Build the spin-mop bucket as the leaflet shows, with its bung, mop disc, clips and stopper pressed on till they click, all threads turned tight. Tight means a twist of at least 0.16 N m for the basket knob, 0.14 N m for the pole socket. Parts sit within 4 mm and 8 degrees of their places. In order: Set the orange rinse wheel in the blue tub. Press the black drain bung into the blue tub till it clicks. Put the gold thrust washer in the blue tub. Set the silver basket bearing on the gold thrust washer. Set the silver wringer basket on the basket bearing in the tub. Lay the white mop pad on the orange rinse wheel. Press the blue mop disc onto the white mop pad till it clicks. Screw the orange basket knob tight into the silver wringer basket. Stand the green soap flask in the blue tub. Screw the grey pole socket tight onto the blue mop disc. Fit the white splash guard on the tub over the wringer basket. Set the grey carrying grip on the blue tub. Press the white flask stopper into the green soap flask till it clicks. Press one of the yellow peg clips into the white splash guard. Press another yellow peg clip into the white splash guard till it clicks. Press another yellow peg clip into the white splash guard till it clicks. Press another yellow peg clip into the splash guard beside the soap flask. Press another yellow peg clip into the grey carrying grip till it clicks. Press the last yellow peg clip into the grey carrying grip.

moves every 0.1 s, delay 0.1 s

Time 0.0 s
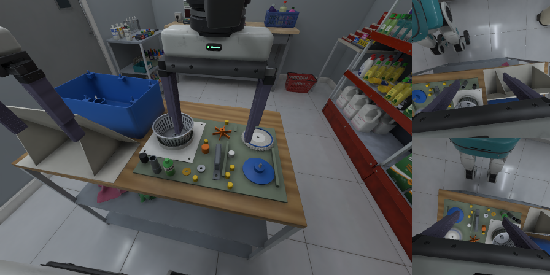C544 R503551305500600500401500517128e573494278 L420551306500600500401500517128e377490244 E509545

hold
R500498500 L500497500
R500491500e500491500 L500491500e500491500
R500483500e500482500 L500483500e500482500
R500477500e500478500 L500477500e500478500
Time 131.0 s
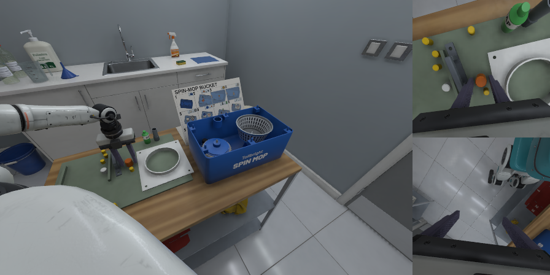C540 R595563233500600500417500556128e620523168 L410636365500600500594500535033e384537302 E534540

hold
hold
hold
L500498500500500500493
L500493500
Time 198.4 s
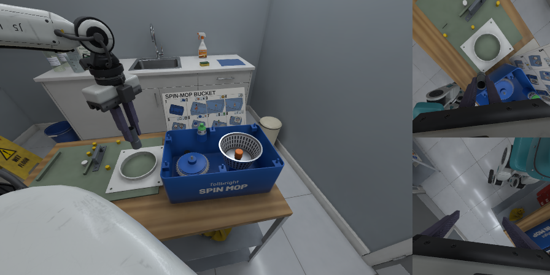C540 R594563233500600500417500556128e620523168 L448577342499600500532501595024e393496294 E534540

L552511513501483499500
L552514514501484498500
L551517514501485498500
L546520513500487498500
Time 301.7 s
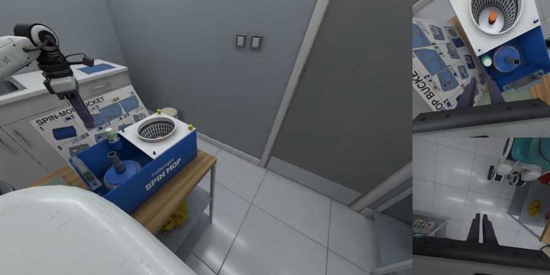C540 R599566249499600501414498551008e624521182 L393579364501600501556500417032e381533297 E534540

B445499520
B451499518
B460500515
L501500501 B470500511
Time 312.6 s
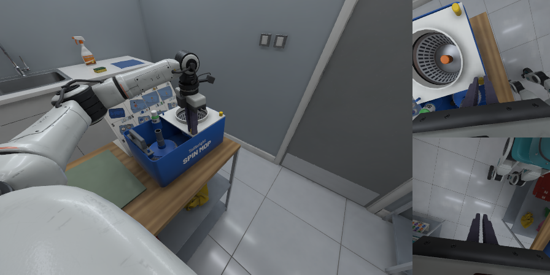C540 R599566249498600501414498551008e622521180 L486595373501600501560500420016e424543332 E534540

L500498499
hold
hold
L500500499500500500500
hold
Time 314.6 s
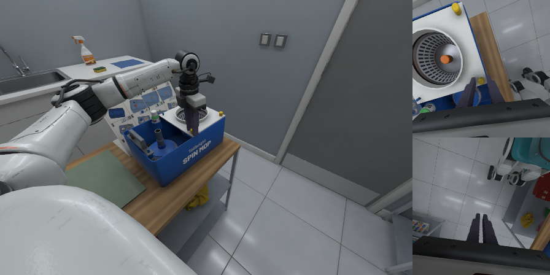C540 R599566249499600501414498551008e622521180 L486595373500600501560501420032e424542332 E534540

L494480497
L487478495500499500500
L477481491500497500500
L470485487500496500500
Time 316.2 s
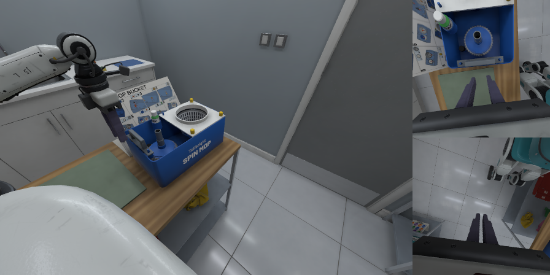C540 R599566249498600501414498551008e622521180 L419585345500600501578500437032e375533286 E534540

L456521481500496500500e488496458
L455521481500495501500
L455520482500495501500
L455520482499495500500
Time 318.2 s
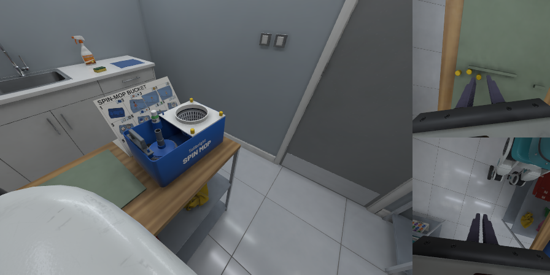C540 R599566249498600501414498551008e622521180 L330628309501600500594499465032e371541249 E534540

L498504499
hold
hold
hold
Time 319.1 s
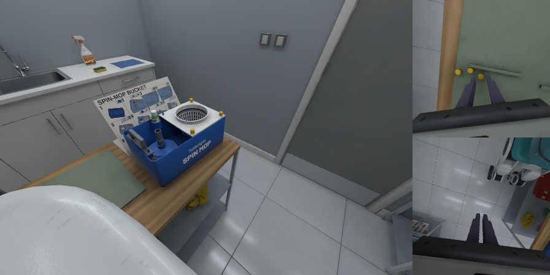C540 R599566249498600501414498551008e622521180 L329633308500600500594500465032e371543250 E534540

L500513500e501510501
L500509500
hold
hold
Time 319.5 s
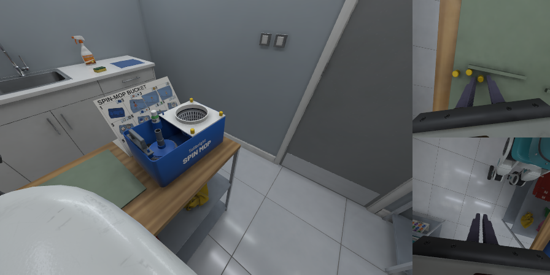C540 R599566249498600501414498551008e622521180 L329637308500600500594500466032e371546250 E534540

hold
L500500500500500500476
hold
hold
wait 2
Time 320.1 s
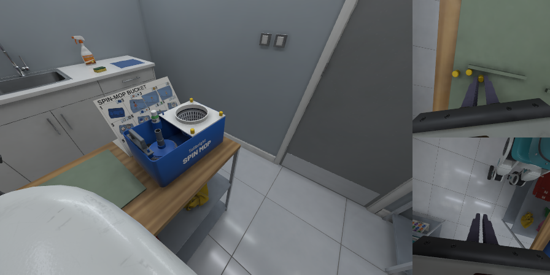C540 R599566249499600501414498551008e622521180 L329637308500600500594500466017e371546250 E534540

hold
L500497500
L500492500
L500484500
L500474500
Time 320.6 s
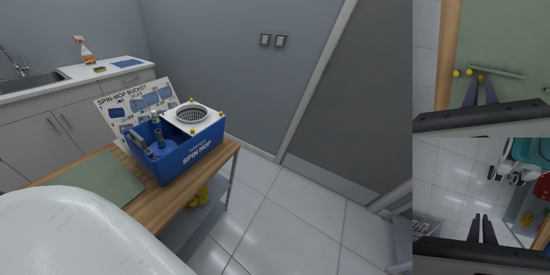C540 R599566249499600501414498551008e622521180 L329632308500600500594500466017e371544250 E534540

L500473500
L500480500
L500489500
hold
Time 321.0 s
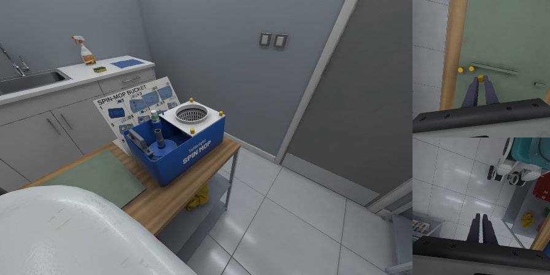C540 R599566249499600501414498551008e622521180 L329624308500600500594500466017e371539248 E534540

hold
hold
B504500495
B515500481
L501500502 B530499463
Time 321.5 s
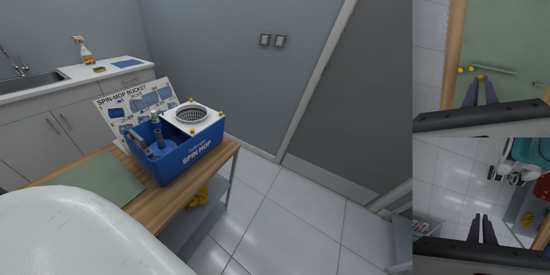C540 R599566249499600501414498551008e623521180 L329624308500600501594500466017e372539251 E534540

B541498450
R503502501 L502499503 B545498446
R501500499 B540498451
B529499464
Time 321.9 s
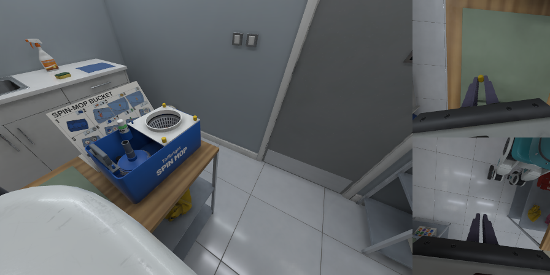C540 R599566248498600501414498551008e622521179 L329624309500600500594500466017e370539248 E534540

B513500483
R498499499 L498501497
hold
L499500499
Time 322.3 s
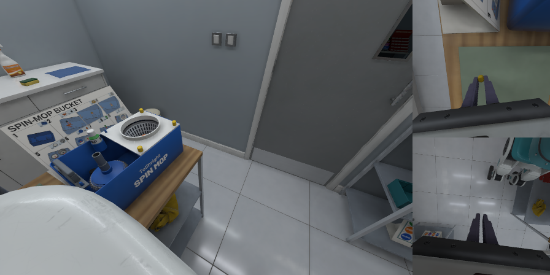C540 R599566249498600501414498551008e622521180 L329624308500600500594500466017e371539248 E534540

hold
hold
hold
L501495501
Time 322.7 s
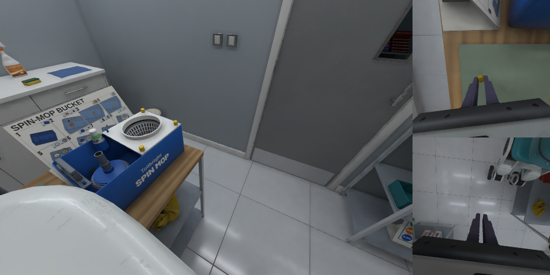C540 R599566249499600501414498551008e622521180 L329624308500600500594500466017e371539248 E534540

L503488503
L509480509
L517473517
L525470524
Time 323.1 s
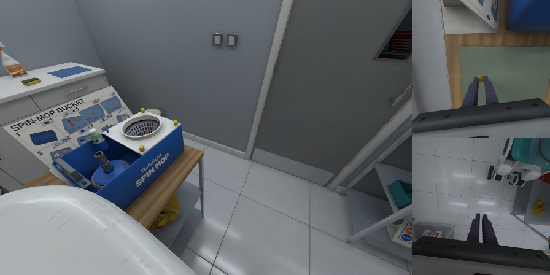C540 R599566249499600501414498551008e622521180 L333616312500600500594500466017e371534249 E534540

L530470529e499489512
L532470532500499500500e499493515
L532470532
L533470532
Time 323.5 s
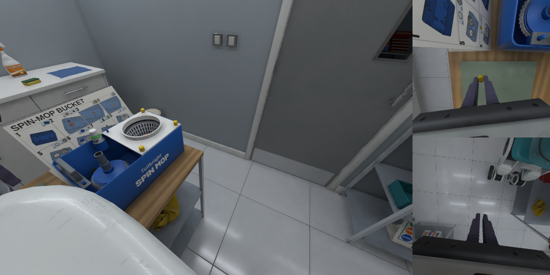C540 R599566249499600501414498551008e622521180 L347602326499600500594501467017e370529255 E534540

L533471532
L533473533500499499500
L534475534e502499530
L534477534
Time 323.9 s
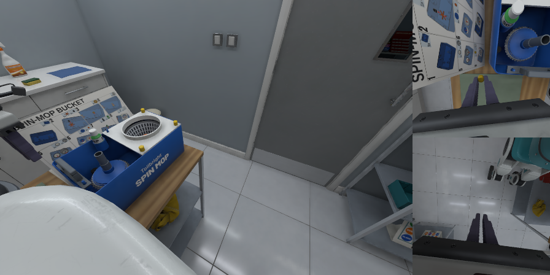C540 R599566249499600501414498551008e622521180 L362590341500600500595500468017e371526266 E534540

L535478535
L535479534
L534481534500499500500
L532486532
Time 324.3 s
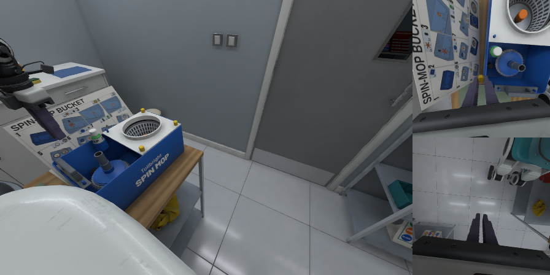C540 R599566249499600501414498551008e622521180 L375581354500600500595500468017e374527282 E534540

L530491530e512513534
L529496530
L529500530
L524506523
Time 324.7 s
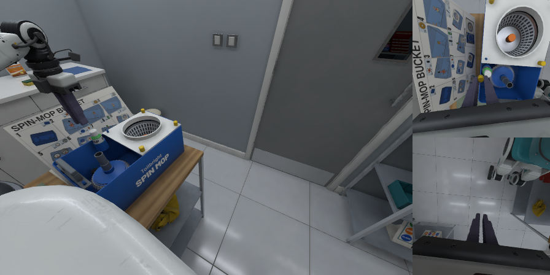C540 R599566249499600501414498551008e622521180 L390578369500600499595499468017e381533298 E534540

L517510516501499500500
L508511508
L502509503
L500505501
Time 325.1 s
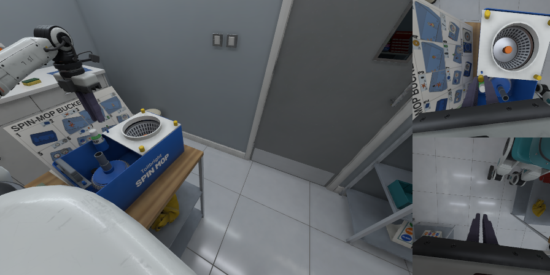C540 R599566249499600501414498551008e622521180 L395582374500600500595500469017e383534302 E534540

L500502500
hold
hold
hold
L501504499
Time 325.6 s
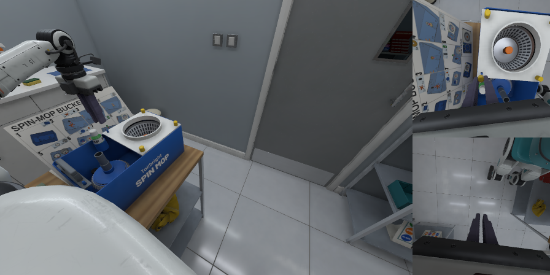C540 R599566249498600501414498551008e622521180 L395583374500600500595500469017e383534301 E534540

L502509499
L502515499
L501519499
L500518500
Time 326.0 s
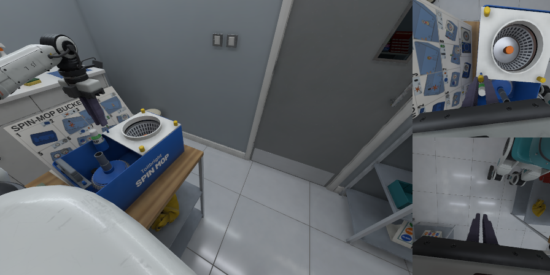C540 R599566249498600501414498551008e622521180 L396588373500600500595500469017e382533300 E534540

L500515500
L500513500
L500513500
L500513500
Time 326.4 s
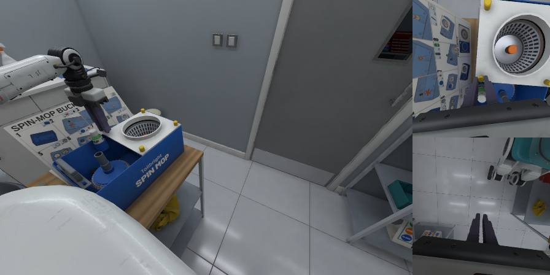C540 R599566249498600501414498551008e622521180 L396595373500600500595500469017e382533299 E534540

L500513500
L500517500
L500520500498500501500
L500520500
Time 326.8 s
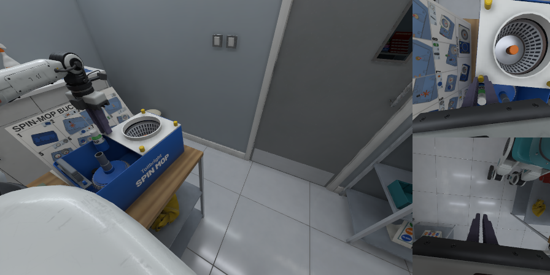C540 R599567249498600501414498551008e622521181 L395596374500600503595500470017e381533299 E534540

L500518500
L500512500
L500507500
L500502500
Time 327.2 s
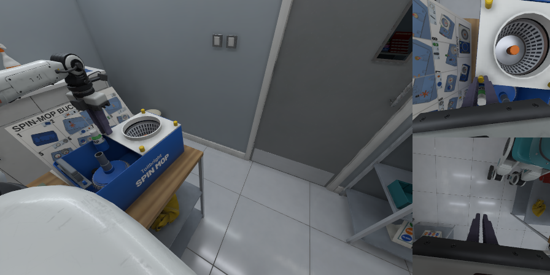C540 R599566249498600501414498551008e622521181 L396596374500600502595500470017e381533299 E534540

L500497500
L500496500
hold
hold
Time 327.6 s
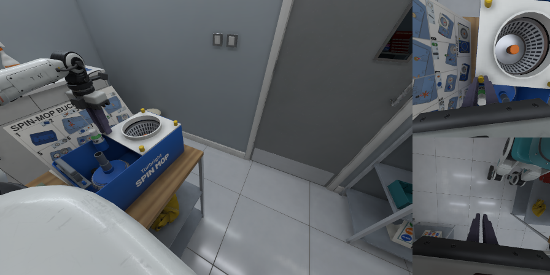C540 R599566249499600501414498551008e622521180 L396596373500600500595500470017e382533299 E534540

L500499499
hold
hold
hold
L500500500500500500500
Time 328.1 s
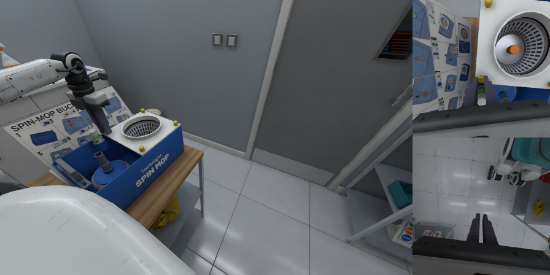C540 R599566249499600501414498551008e622521180 L396596373500600501595501470017e382533299 E534540

hold
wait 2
L500500500500500500515
hold
hold
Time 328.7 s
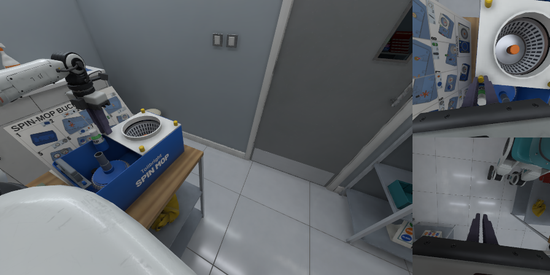C540 R599566249498600501414498551008e622521180 L396596373499600501595501470029e382533299 E534540

hold
hold
L500496499
L500491499
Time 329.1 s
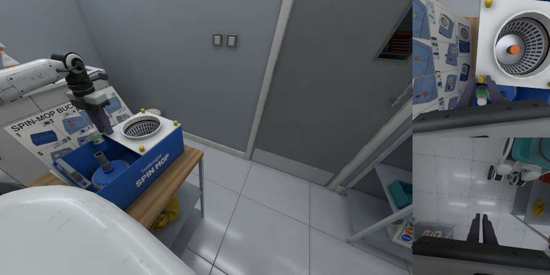C540 R599566249498600501414498551008e622521180 L396595373500600501595501470032e382533299 E534540

L500484500
L500478500
L500474500
L500473500
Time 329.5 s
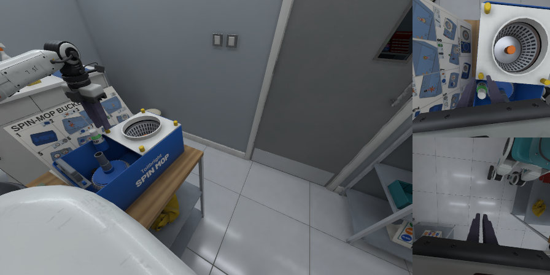C540 R599566249499600501414498551008e622521180 L396586373500600501595500470032e382533300 E534540

L499479500499500500500
L500486500
L500493500
hold
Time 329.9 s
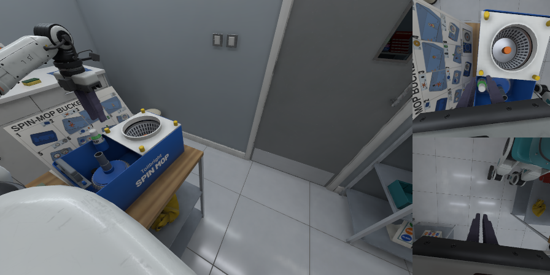C540 R599566249499600501414498551008e622521180 L396579373500600500595500470032e384534302 E534540

hold
hold
B496500502
B486500506
B472500512
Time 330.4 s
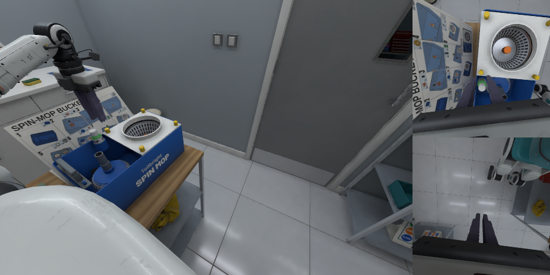C540 R599566248498600501414498551008e622521179 L396580373499600500595500470032e383534302 E534540

B459499518
B450499523
L499499499 B444499526
B441499527
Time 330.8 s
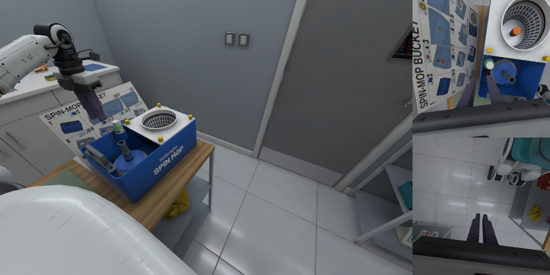C540 R599566249498600501414498551008e621521179 L396580373500600500595500470032e381534298 E534540

B441498526
R500500500 L500499499 B445498524
B453499521
B464500517
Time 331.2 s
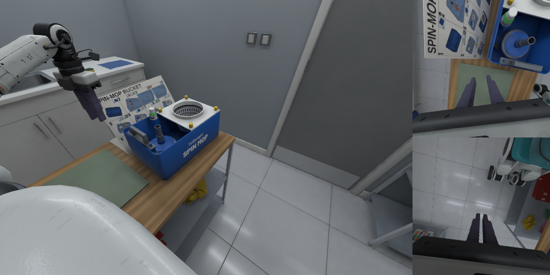C540 R599566249499600501414498551008e622521180 L396579373500600500595500470032e382534300 E534540

B476500511
L502501502 B489500505
hold
hold
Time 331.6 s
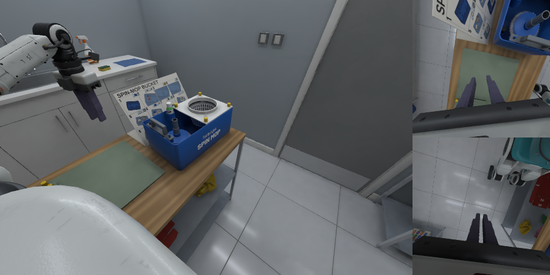C540 R599566249499600501414498551008e622521180 L396579373500600500595500470032e384534302 E534540

hold
hold
hold
hold
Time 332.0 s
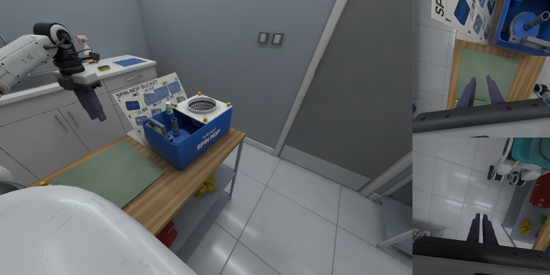C540 R599566249499600501414498551008e622521180 L396579373500600500595500470032e384534302 E534540

L496503498500499500500
L491507495500497500500
L483512490500493500500
L476518486500490500500
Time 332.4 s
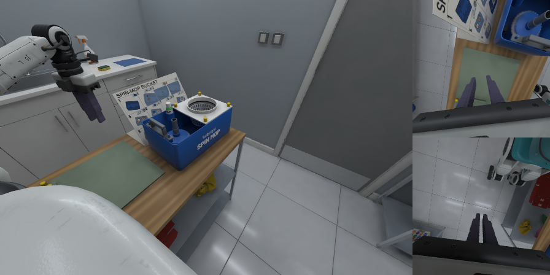C540 R599566249498600501414498551008e622521180 L393582372500600500596500473032e381532298 E534540

L468523482500488500500
L463527479500486500500
L460529478500485500500
L460529478500485500500
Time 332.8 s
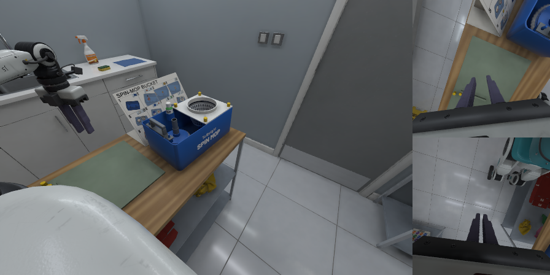C540 R599566249498600501414498551008e622521180 L376594362500600500600500496032e376526287 E534540

L460529477500484500500e493498480
L460529477500484500500
L460529478501485500500
L459529478500485500500
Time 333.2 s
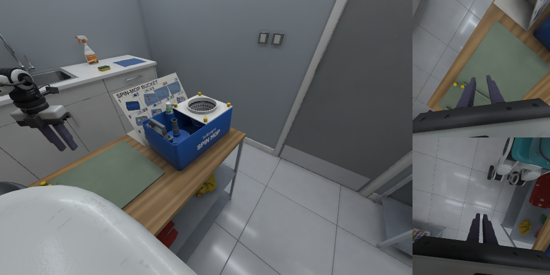C540 R599567249498600501414498551008e622521180 L360606353500600500599500517032e374526280 E534540

L460529478500485500500
L461529478500485501500
L463527479500486501500
L467525482500487500500
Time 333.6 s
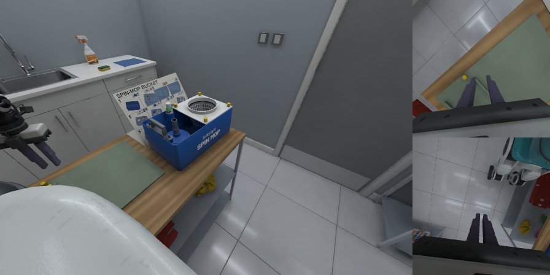C540 R599567249498600501414498551008e622521180 L341621342500600500591500542032e373529279 E534540

L473522486500490500500e501514504
L480518489500493501500
L488513493500495501500
L494509497
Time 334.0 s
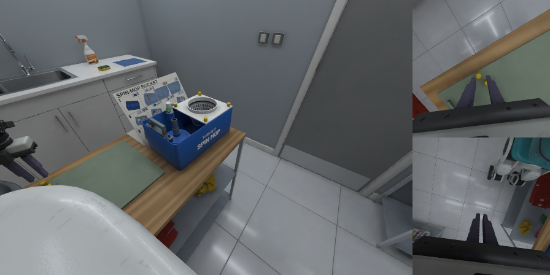C540 R599566249498600501414498551008e622521180 L331628337500600500585500553032e374533282 E534540

hold
hold
L500500500
hold
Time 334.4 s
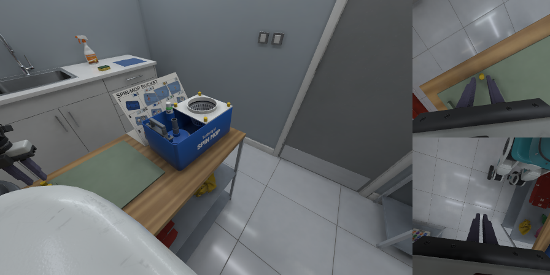C540 R599566249499600501414498551008e622521180 L331630337500600500585500553032e374534282 E534540

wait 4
L501500500
hold
hold
hold
L500504501
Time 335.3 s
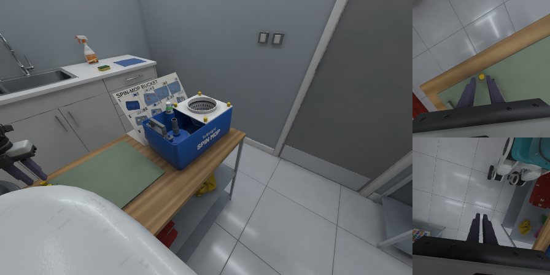C540 R599566249498600501414498551008e622521180 L331630337500600500585500553032e374534282 E534540

L501508501
L501513501
L500516501
L500513501
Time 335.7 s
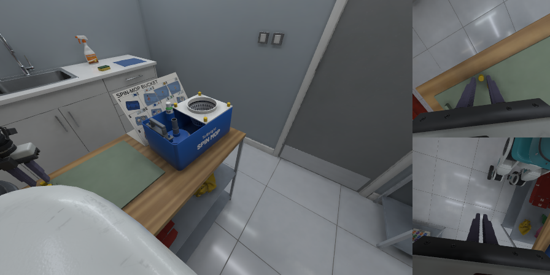C540 R599566249498600501414498551008e622521180 L331635338500600500585500553032e375536285 E534540

L500509500
hold
L500501500
hold
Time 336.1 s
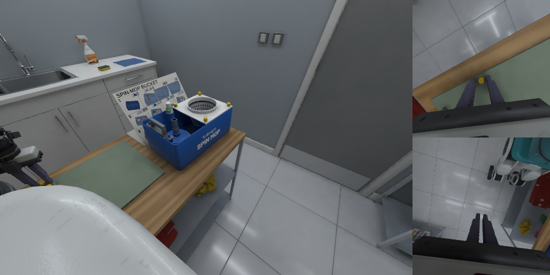C540 R599566249499600501414498551008e622521180 L331637337500600500585500553032e375537286 E534540

hold
L500500500500500500476
hold
hold
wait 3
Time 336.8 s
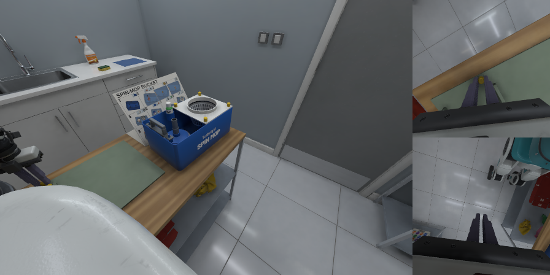C540 R599566249499600501414498551008e622521180 L331637337500600500585500553017e375537286 E534540

L500498500
L501493500
L504484502
L508475504500499500500
